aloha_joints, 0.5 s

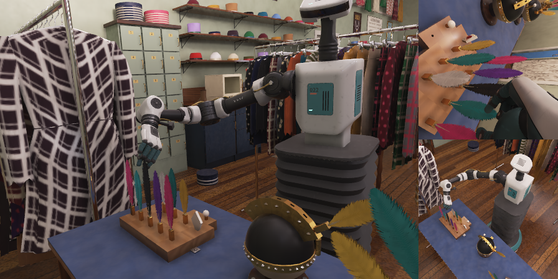R joints 15 68 78 -84 69 76, 485 -475 219, 49 -27 -83, 25 96 -16, 13, tips 14 27 124, 15 67 125, 7 43 74, -10 40 66, -22 39 59. Torso joints 332. Base. Camera 1096 303 506, -77 -60 -21, -61 79 -5
[0.261, 1.192, 1.365, -1.472, 1.205, 1.328, 0.14, 0.014, 0.027, 0.124, 0.015, 0.067, 0.125, 0.007, 0.043, 0.074, -0.010, 0.040, 0.066, -0.022, 0.039, 0.059, 0.332, 0.000, 0.000, 0.000]

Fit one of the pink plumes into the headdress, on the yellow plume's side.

[0.005, 1.150, 1.265, -0.945, 0.926, 0.992, 0.14, 0.014, 0.026, 0.124, 0.015, 0.067, 0.125, 0.006, 0.043, 0.073, -0.010, 0.040, 0.066, -0.021, 0.039, 0.059, 0.332, 0.000, 0.000, 0.000]
